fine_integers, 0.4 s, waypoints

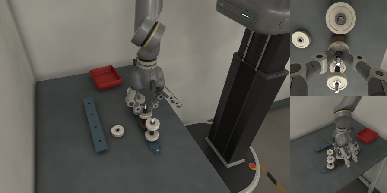R 506 100 99, 0 0 -100, -100 0 0, 13, tips 0 -21 176, 30 116 165, 0 15 177, -30 118 163. Base. Camera 725 641 629, -29 -72 -63, -94 35 2
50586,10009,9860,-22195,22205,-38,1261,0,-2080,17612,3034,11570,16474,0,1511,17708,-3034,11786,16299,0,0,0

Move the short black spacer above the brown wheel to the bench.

50477,9984,11421,-22208,22220,-17,45,0,-1012,17155,3034,10814,16977,0,230,17184,-3034,10871,16973,-10,0,5
